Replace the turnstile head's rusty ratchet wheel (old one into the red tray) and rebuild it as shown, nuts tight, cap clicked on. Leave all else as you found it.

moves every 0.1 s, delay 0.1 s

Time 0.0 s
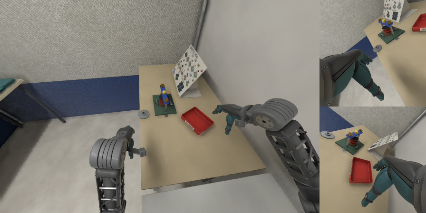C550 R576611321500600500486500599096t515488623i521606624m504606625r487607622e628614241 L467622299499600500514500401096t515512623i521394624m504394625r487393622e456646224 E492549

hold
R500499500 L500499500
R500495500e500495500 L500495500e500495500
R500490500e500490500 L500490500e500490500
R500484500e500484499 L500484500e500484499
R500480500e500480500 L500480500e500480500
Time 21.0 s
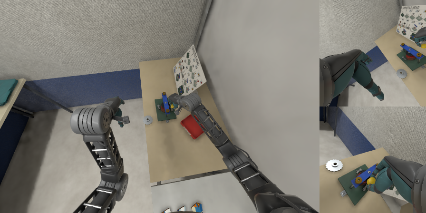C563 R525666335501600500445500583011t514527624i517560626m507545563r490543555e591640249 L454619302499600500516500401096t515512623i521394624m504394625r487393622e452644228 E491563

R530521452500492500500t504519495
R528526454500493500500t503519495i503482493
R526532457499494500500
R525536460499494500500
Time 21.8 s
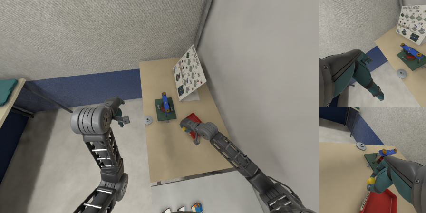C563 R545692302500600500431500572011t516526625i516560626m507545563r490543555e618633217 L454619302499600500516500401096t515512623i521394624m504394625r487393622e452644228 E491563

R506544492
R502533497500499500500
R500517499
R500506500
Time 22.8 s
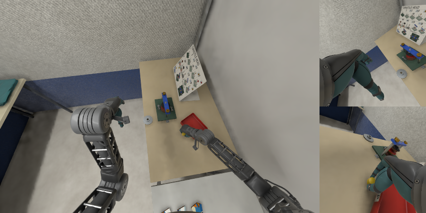C563 R547709299500600500429500571011t516526625i516560626m507545563r490543555e617634214 L454619302499600500516500401096t515512623i521394624m504394625r487393622e452644228 E491563

R500505501
R500505500
R500504500
R500504500
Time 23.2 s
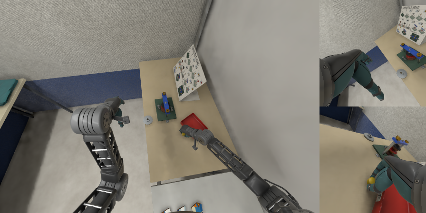C563 R547710299500600500429500571011t516526625i516560626m507545563r490543555e616635214 L454619302499600500516500401096t515512623i521394624m504394625r487393622e452644228 E491563

R500500500
hold
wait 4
Rt501513497i501489497
Rt500503499i500497499
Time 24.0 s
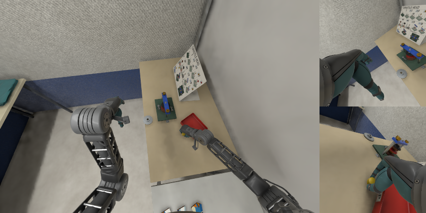C563 R547710299500600500429500571011t516526625i516560626m507545563r490543555e616635214 L454619302499600500516500401096t515512623i521394624m504394625r487393622e452644228 E491563

Rt500498500i500501500
Rt500496500i500503500
Rt500494500i500509500m500500501r500500501
Rt500490499i500515499m500499505r500499505
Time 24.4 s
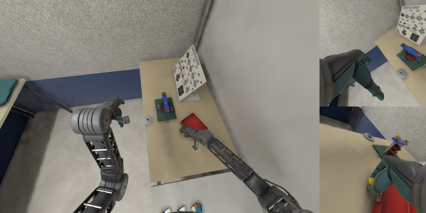C563 R547710299500600500429500571016t516523625i516562626m507545563r490543555e616635214 L454619302499600500516500401096t515512623i521394624m504394625r487393622e452644228 E491563

Rt499494500i499516499m500499504r500498508
Rt499499500i499510499m500500506r500497507
R500497500i499501500m500500506r500499505
R500487499t500503500i500497501m500500506r500500503
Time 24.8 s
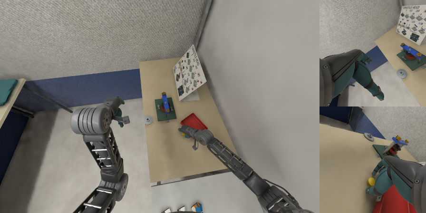C563 R547710299500600500429500571030t515516624i515578625m507544567r490541563e616635214 L454619302499600500516500401096t515512623i521394624m504394625r487393622e452644228 E491563

R500477500m500500504r500500502
R500469501500501500500i500498500m500500502
R498467504500503500500
R493471509500506500500
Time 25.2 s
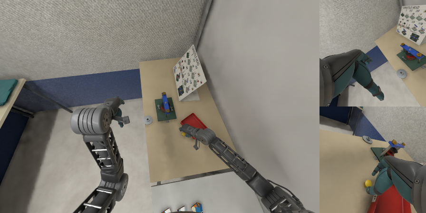C563 R547703299500600500430500571026t515519624i515575626m507544573r490540566e618633214 L454619302499600500516500401096t515512623i521394624m504394625r487393622e452644228 E491563

R487476515500510500500
R481477522500515500500
R478476527500518500500
R477475529500520500500
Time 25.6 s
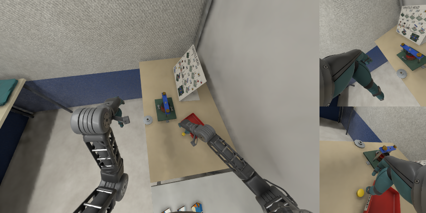C563 R543692304500600500440500580025t515519624i515574625m507544574r490540566e613637215 L454619302499600500516500401096t515512623i521394624m504394625r487393622e452644228 E491563

R477475529500520500500
R477475528500520500500
R477475528500519500500
R477475528500520500500
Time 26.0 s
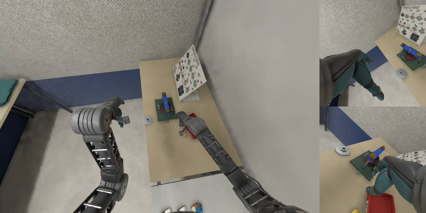C563 R534682316500600500464500593025t515519624i515574625m507544574r490540566e596646221 L454619302499600500516500401096t515512623i521394624m504394625r487393622e452644228 E491563

R476475528500520500500
R476475528500519500500e467500536
R478476527501518500500e480493543
R483481524501516499500e489490541
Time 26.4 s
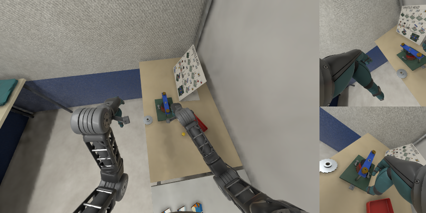C563 R524672327499600499490501599025t515519624i515574625m507544574r490540566e579648232 L454619302499600500516500401096t515512623i521394624m504394625r487393622e452644228 E491563

R486489518500512500500e493491532
R491504510500507500500e499493519
R496516505500504500500e502497507
R499524501
